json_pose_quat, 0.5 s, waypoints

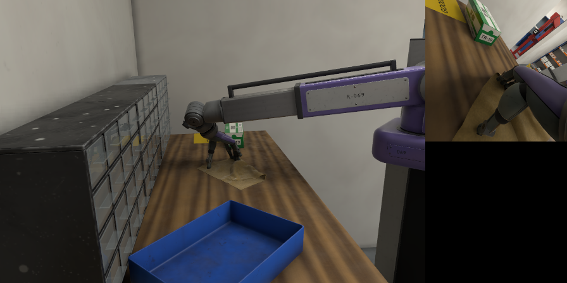R 228 -605 14, -3 2 -100, -99 14 4, 93, tips 15 -15 121, 21 102 119, 4 104 123, -12 103 119, -28 100 99. Camera 1093 163 423, -70 -66 -28, -68 73 -3
{"arm": {"position": [0.228, -0.605, 0.014], "rotation": [0.005, 0.656, -0.755, -0.019], "gripper": 0.093, "thumb": [0.015, -0.015, 0.121], "index": [0.021, 0.102, 0.119], "middle": [0.004, 0.104, 0.123], "ring": [-0.012, 0.103, 0.119], "little": [-0.028, 0.100, 0.099]}}

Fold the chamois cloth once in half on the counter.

{"arm": {"position": [0.220, -0.603, 0.013], "rotation": [0.002, 0.656, -0.755, -0.015], "gripper": 0.080, "thumb": [0.015, -0.003, 0.124], "index": [0.021, 0.098, 0.120], "middle": [0.004, 0.102, 0.123], "ring": [-0.012, 0.098, 0.119], "little": [-0.028, 0.096, 0.101]}}
